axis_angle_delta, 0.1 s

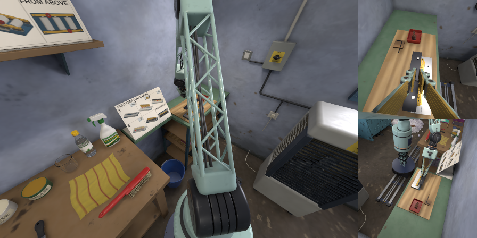R 585 -664 980, 2 -54 -84, -100 -2 -1, 11. Base. Camera 36 147 1600, 50 -57 -65, -75 -66 0

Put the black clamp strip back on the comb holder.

position: -4.0 0.1 -0.2; rotation: 0.39 0.70 -0.59 0.7; gripper: 0.0
base: 0.0 0.0 0.0
